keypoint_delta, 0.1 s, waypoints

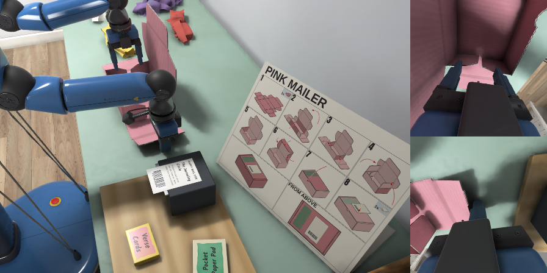R -117 700 712, -4 100 8, 41 9 -91, 0. L -267 633 1054, 1 100 1, -92 2 -38, 74. Base. Camera 713, 0 68 73, 100 0 0

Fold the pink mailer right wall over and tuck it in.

R473427562500500501500500501 L499511501493500497501501501 B501500500
